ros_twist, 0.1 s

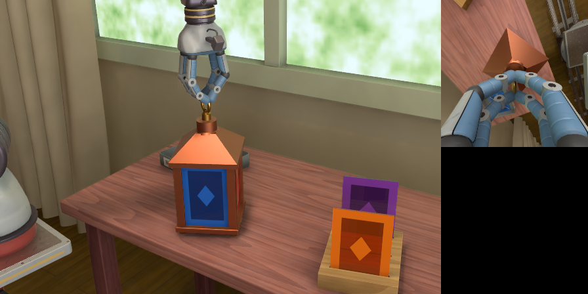R 704 -222 300, 0 0 -100, -95 32 0, 0, tips 20 -4 144, 18 5 145, -18 5 146, -18 -6 146. Base. Camera -28 -1025 658, 63 66 -40, 71 -70 -4

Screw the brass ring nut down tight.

twist: {linear: {x: -0.002, y: 0.000, z: 0.060}, angular: {x: 0.06, y: 0.09, z: 1.21}}
gripper: {position: 0.000}
thumb: {thumb_x: 0.007, thumb_y: -0.080, thumb_z: 0.069}
index: {index_x: 0.000, index_y: 0.081, index_z: 0.110}
middle: {middle_x: 0.000, middle_y: 0.080, middle_z: 0.110}
ring: {ring_x: 0.000, ring_y: -0.090, ring_z: 0.100}
cmd_vel: {linear: {x: 0.000, y: 0.000}, angular: {z: 0.00}}
